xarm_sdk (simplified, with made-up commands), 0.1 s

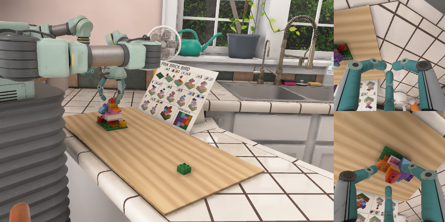R 495 13 141, 0 7 -100, 25 96 6, 62, tips 0 -38 146, 35 17 146, -35 17 146. L 551 321 193, 1 0 -100, -20 98 0, 15, tips 0 15 132, 13 -8 133, -14 -8 133. Base. Camera -233 -931 442, 72 63 -28, 67 -74 5
right.set_servo_cartesian([495.4, 12.6, 140.7, 176.3, -1.2, 165.3])
right.set_gripper_position(369)
right.move_thumb(0.0, -38.0, 145.7)
right.move_index(35.3, 17.4, 145.9)
right.move_middle(-35.2, 17.4, 145.8)
left.set_servo_cartesian([551.0, 320.6, 193.3, -179.9, 0.3, -168.2])
left.set_gripper_position(90)
left.move_thumb(0.0, 15.1, 132.4)
left.move_index(13.4, -7.8, 132.6)
left.move_middle(-13.9, -7.8, 133.2)
base.move(0.0, 0.0, 0.0)

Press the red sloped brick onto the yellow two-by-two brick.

right.set_servo_cartesian([489.3, 2.3, 174.4, 176.9, -0.7, 166.3])
right.set_gripper_position(524)
right.move_thumb(0.0, -51.4, 146.5)
right.move_index(45.3, 24.9, 146.1)
right.move_middle(-45.2, 24.7, 146.0)
left.set_servo_cartesian([551.4, 320.9, 192.7, -180.0, 0.3, -168.2])
left.set_gripper_position(88)
left.move_thumb(0.0, 15.2, 132.4)
left.move_index(13.6, -8.3, 132.6)
left.move_middle(-14.4, -8.4, 133.4)
